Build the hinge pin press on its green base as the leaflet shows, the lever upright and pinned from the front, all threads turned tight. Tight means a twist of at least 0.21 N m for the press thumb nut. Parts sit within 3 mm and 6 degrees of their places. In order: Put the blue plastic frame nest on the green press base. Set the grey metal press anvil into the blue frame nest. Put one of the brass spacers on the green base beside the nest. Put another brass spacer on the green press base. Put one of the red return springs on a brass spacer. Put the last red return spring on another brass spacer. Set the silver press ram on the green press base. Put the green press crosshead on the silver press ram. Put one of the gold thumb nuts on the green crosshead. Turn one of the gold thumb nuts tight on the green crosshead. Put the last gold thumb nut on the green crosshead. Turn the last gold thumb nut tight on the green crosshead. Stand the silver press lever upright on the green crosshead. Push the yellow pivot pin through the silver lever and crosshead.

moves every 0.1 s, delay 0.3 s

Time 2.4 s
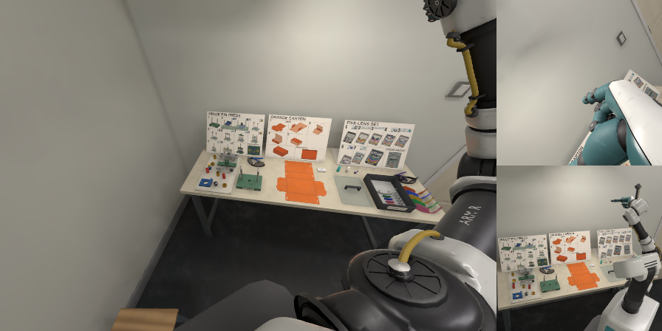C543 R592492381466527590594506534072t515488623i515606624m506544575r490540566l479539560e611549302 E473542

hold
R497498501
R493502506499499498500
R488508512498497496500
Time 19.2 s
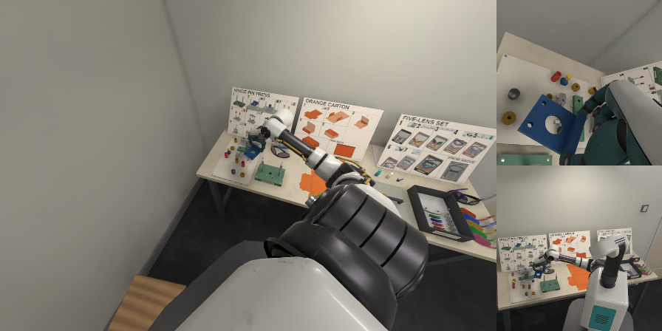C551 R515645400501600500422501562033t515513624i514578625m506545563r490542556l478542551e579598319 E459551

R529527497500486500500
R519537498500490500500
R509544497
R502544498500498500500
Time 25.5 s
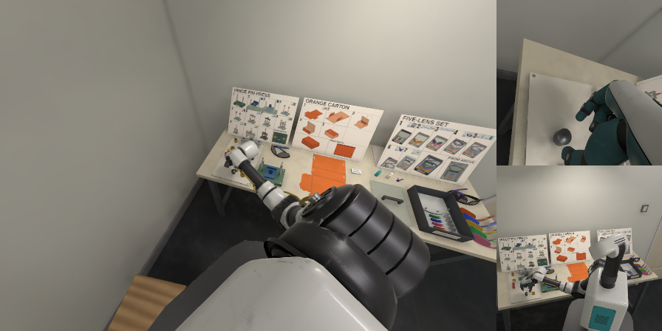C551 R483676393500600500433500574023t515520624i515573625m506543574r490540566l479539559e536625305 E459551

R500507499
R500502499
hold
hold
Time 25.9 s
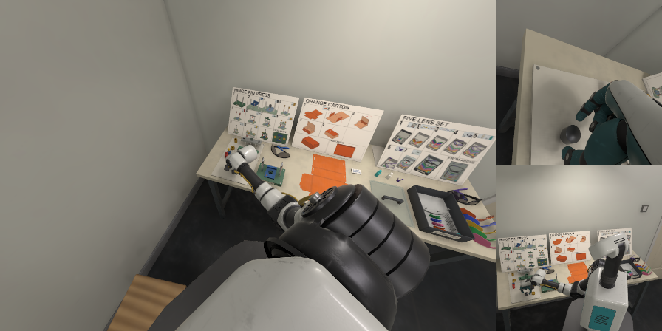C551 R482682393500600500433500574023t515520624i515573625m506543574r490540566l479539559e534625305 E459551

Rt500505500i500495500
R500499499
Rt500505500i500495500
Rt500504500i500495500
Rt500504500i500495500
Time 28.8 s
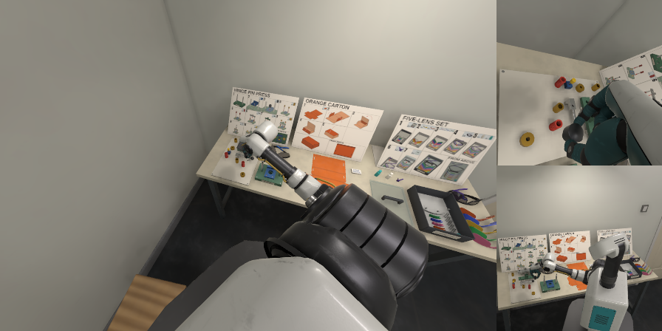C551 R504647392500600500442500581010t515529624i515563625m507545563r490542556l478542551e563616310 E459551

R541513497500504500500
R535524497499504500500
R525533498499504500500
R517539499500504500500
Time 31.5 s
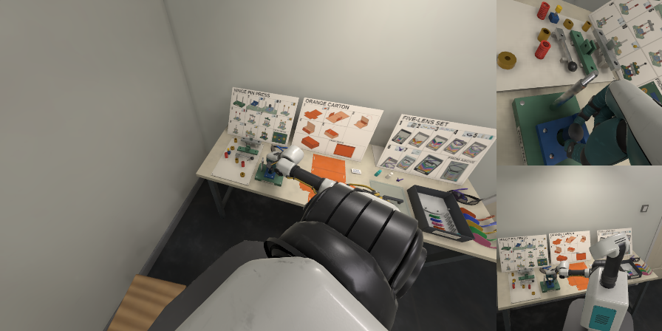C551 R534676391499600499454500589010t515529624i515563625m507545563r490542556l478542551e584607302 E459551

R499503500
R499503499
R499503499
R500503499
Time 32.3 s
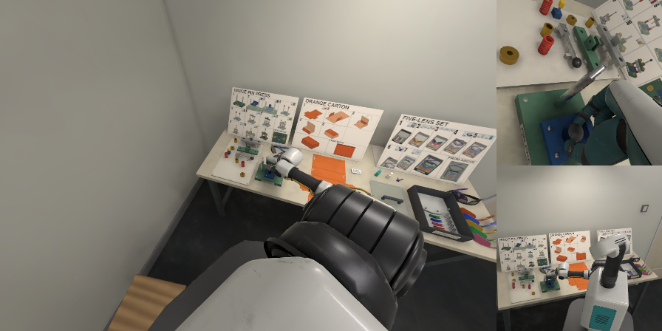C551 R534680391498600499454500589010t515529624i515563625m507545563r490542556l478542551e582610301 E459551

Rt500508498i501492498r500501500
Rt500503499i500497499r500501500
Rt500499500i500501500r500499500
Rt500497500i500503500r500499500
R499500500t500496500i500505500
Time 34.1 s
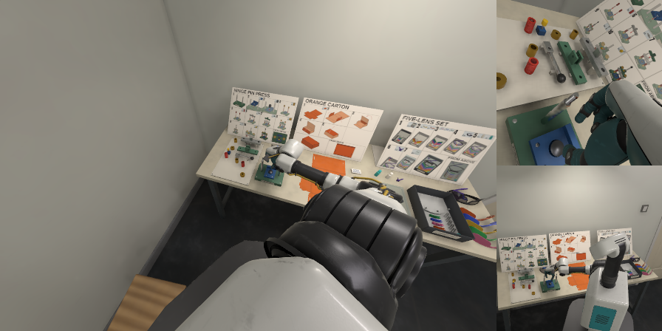C551 R531664393496600500463498593019t515523624i515570626m507544568r490540560l478539554e588601306 E459551

R465512517500516505500i500501500r500500502l501500502
R468532514500516505500r500500502
R475542510501515505500r500500502
R482542506501513504500l500500501
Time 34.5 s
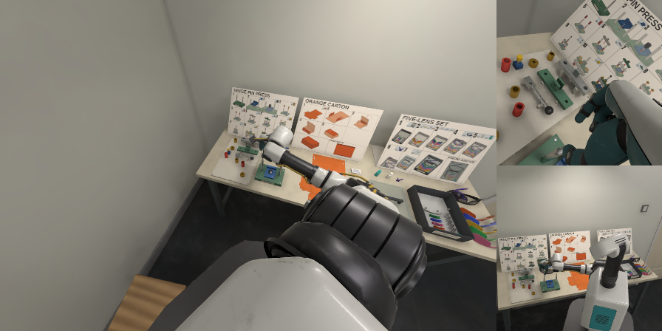C551 R519651399487599503487496599019t515523624i515570626m507543573r490540564l478539558e577608309 E459551

R488534504501510503500
R493522502501507502500
R496513501501504501500
R498506500
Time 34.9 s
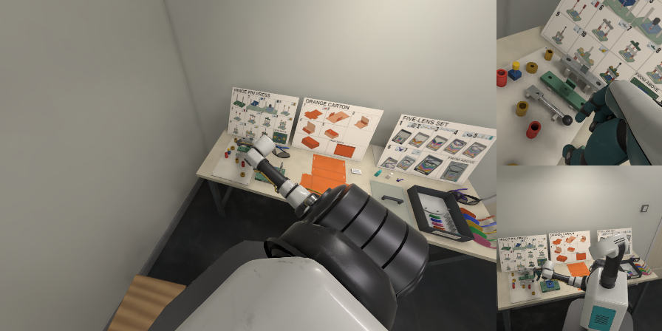C551 R508666404481598506508496600020t515523624i515571626m507544574r490540566l479539559e554622305 E459551

R499501499
hold
hold
hold
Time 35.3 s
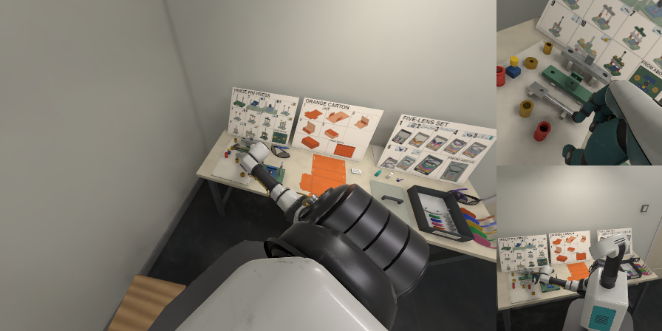C551 R506673405479597507515496599020t515523624i515571626m507544574r490540566l478539559e547624304 E459551

hold
hold
R500498499
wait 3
Rt500498501i500503501m499500503
Rt500489502i501513502m499500516
Rt500476501i502524500m498516538
Rt500471499i505527498m499549546
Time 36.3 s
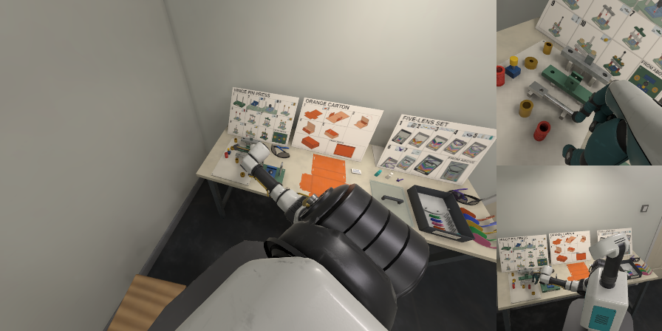C551 R506673405479598508515495599020t515522624i515571626m507544574r490540566l478539559e547624304 E459551

Rt500477497i506518497m501559530
R500498499i506510498m502538510
Rm501519500
hold
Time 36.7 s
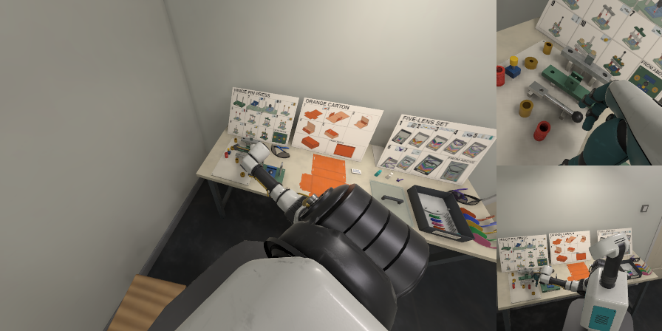C551 R506673405479598508515495599078t515495625i519600626m504575623r490540566l478539559e547624304 E459551

hold
hold
R496500501500503501500
R492500503500506502500t500502501i500498501m500498500
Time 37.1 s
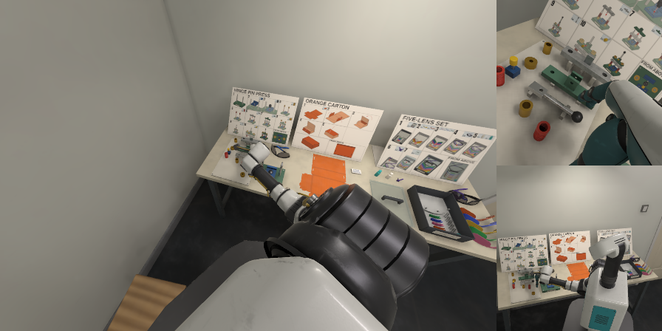C551 R506673405479598508515495599096t515488623i524605624m506605626r490540566l478539559e548624304 E459551

R490500503500506502500
R491500502500505501500t500504501i500495501m500496500
R493500502500505501500i500498501m501500500
R493500501500505502500t500507502i500497501m500497500r500500499l500500499
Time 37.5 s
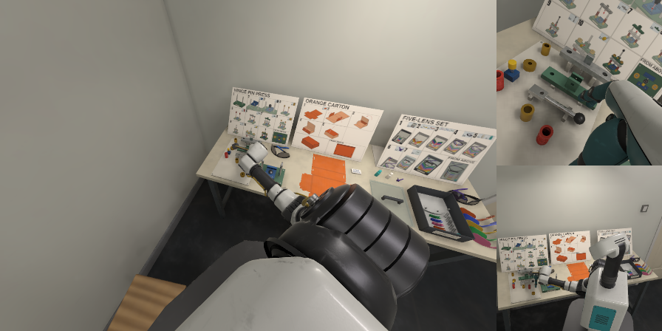C551 R504673406478597509520496598096t515488623i524604625m506605625r490540566l478539559e545624304 E459551

R494500501500505502500t500505501i500496500m500496500r500501500l501500500
R494499502501504501500t500509500i500491500m500490500r500501500
R494499502501504501500t501500500i500502500m500499500r501500500
R493499501500504501500t500505500i500501500m500497500r500500497l500500498
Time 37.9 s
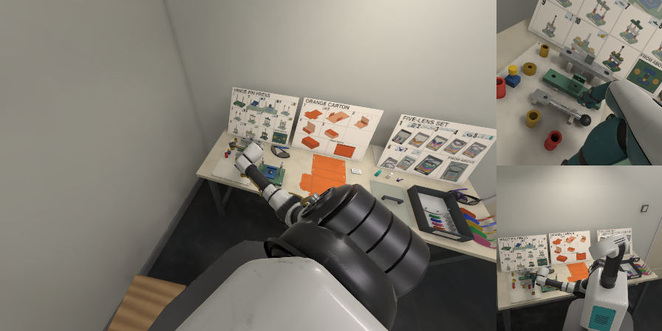C551 R501674407476597510527497596091t515495625i524600626m506602625r490540566l478539559e540625305 E459551

R493499501500504501500t500503499i500492499m500496500r500499500l500499500
R494500502500505502500t500508499i500493499m500490500l500500501
R494500502500505502500t500508499i500497498m500489500
R493499502500504501500t500507500i500494499m500491500
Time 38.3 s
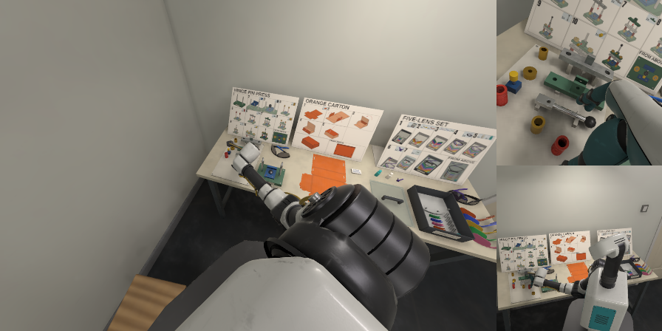C551 R498675408475596512533497594081t515501625i524596627m506596626r490540564l479539558e537625305 E459551

R493499501500504501500i500490500
R494500501501504501500t500504500i500489500m500495500
R494499501501505502500i500496500m500495500
R494500501500505502500t500509500i500495500m500495500
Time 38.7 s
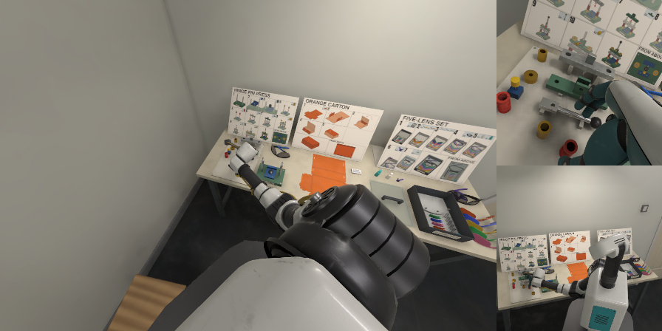C551 R496675410474596513539498592060t515509625i524586626m506584626r490540566l479539560e533624306 E459551

R494500502500504501500t500509500i500495500m500495500
R494500502500504501500t500504500i500494500m500494500
R492499502500505502500t500503500i500495500m500495500
R492500502500506502500t500503499i500497499m500498499r500501500
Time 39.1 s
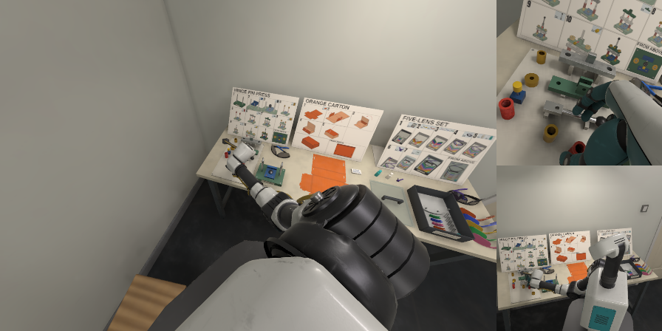C551 R493676411473595515545499589046t515516625i524577626m506578626r490540566l479539560e529624307 E459551

R492499502501505501500t500508499i500496499m500497499r500501498l500500498
R495499501500504501500t500501500i500499500m500498500r500501500l500500499
R497498500t500503500i500498500m500497500r500500499l500500499
Rt500497500i500502500m500501500r500500501l500500501
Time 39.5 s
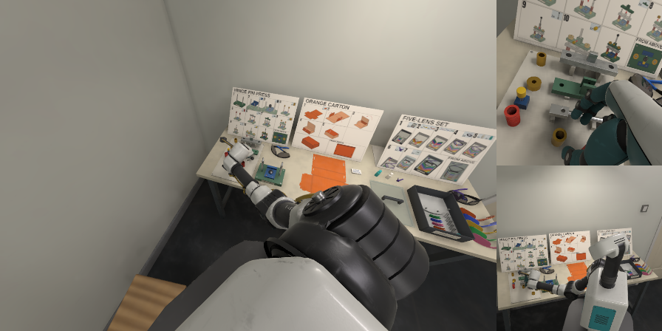C551 R490677412472594517552500586035t515522624i524571625m506572625r490540566l479539560e525622309 E459551

Rt500498500i500502500
hold
hold
R498504500501500500500
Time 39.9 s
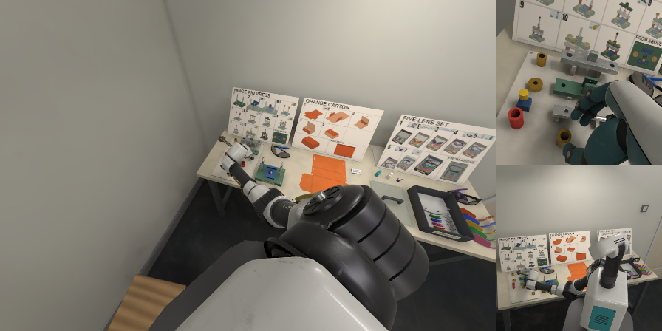C551 R489677413471594518554500584033t515523624i524571625m506571625r490540565l479539559e522621309 E459551

R497510501
R496513501
R495512501501500501500
R496509501
R497505500
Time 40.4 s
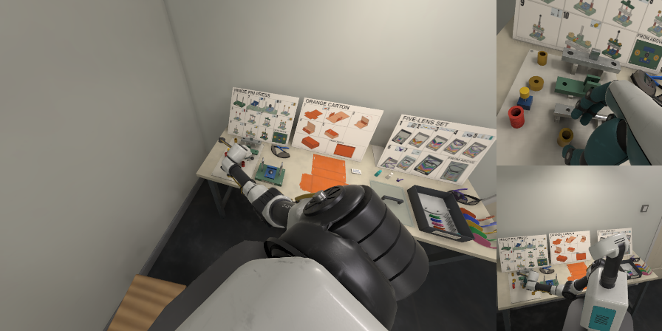C551 R489679413472594518554500584035t515522624i524572625m506572625r490541566l479539559e521621310 E459551

R499501500
hold
hold
Rt500504500i500496500m500496500
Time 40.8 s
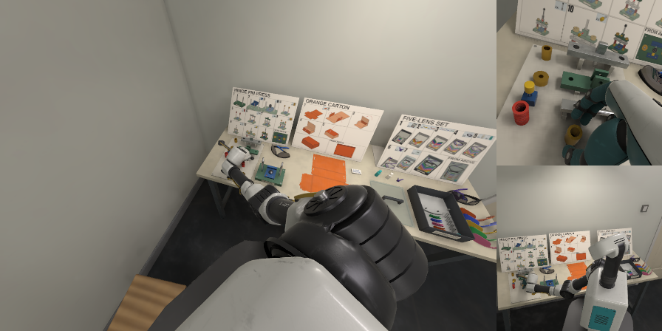C551 R487684414471594519554500584035t515522624i524572625m506572625r490541566l479539559e518619311 E459551

hold
Rt500504500i500496500m500496500
Rt500503500i500496500m500496500
Rt500503500i500496500m500496500
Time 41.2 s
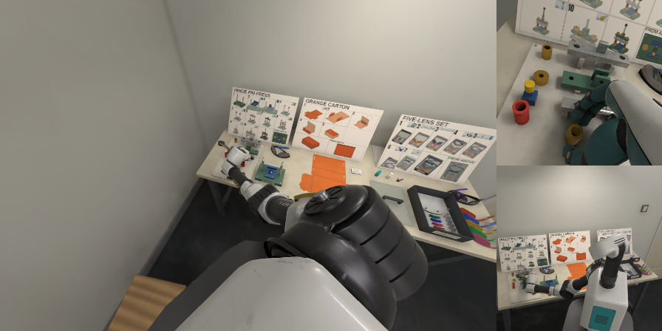C551 R487684414471594519554500584030t515524624i524570625m506569625r490541566l479539559e518619312 E459551

Rt500503500i500496500m500496500
Rt500503500i500496500m500496500
Rt500503500i500496500m500496500
Rt500503500i500495500m500496500
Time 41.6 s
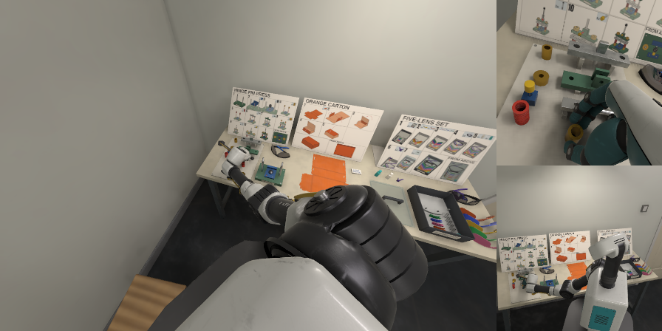C551 R487684414471594519554500584021t515528624i524565625m506564625r490541566l479539559e518619312 E459551

Rt500499500i500495500m500501500
Rt499500500i500499500m501500500
Rt500506498i499499499m500497499
Rt501512497i499497498m500495498r500500497l500500497
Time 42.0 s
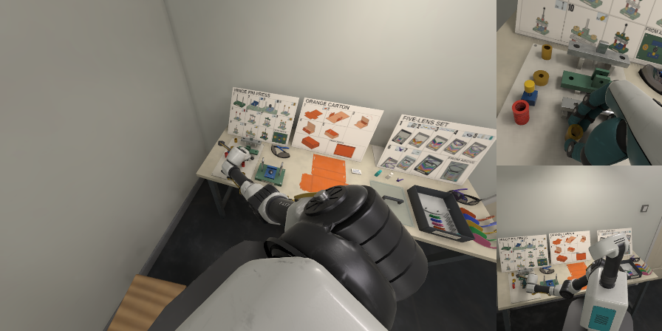C551 R487684414471594519554500584016t515530624i524560626m506561625r490541566l479539559e518619312 E459551

Rt501507498i500498499m500497499l501500497
Rt501507499i500497499m500497499r500500497
Rt501508498i499496499m499496498r500500497l501501498
Rt500509498m499495498l500500498
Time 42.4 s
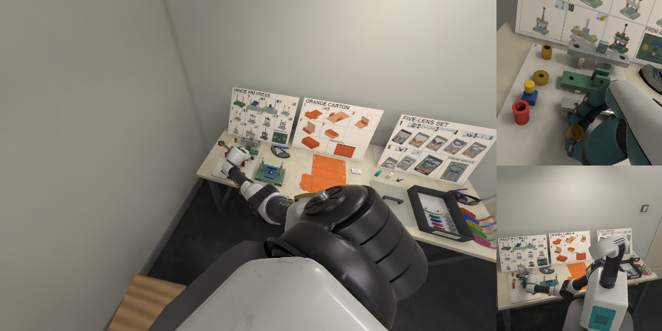C551 R487684414471594519554500584014t515531624i523559625m506560625r490541564l479539558e518619312 E459551

Rr500500497l500500498
Rr500500497l500500498
Rl500501498
R500494498r499501498l500501498
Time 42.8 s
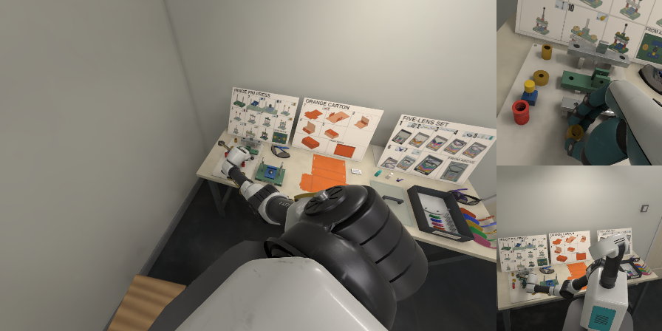C551 R487684414471594519554500584014t515531624i523559625m506560625r491540561l479540555e518619312 E459551

R500487498
R506478496500501500500
R515471491500503500500r500501498l500501499
R525468485500505499500
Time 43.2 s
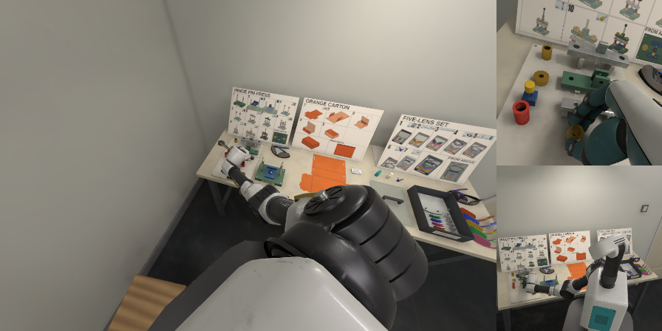C551 R487683414471594519554500584014t515531624i523559625m506560625r490541558l479541552e518619311 E459551

R530467481500506499500t501510497i499495498m500495498r500501499l500501499
R533466479500507500500t501512497i499494498m500494498r500501499
R534466479500507500500t501513496m500493497
R534467480500507500500
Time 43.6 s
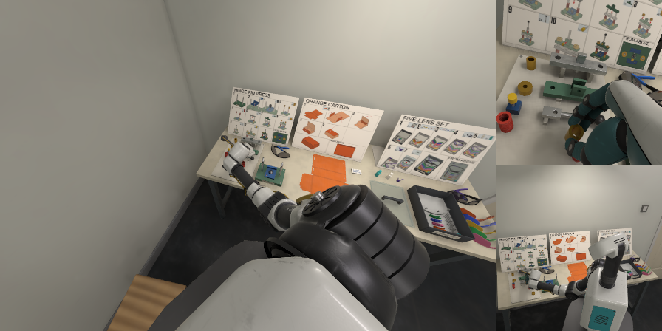C551 R495672410472594521558499581014t515531624i523559625m506560625r490542556l478542551e526623307 E459551

R533468480499507500500i499494498
R533468481499507500500
R531469482500507500500
R526476484500506500500
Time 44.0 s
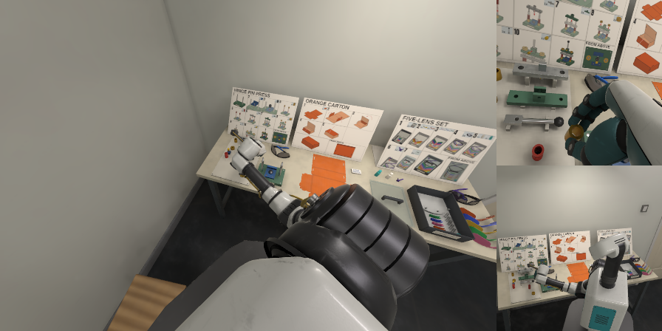C551 R508659402474594524566499575013t515532624i523559625m506560625r490543556l478542551e542626302 E459551

R519489488499504500500
R511499493499503499500
R504504497
R500504499
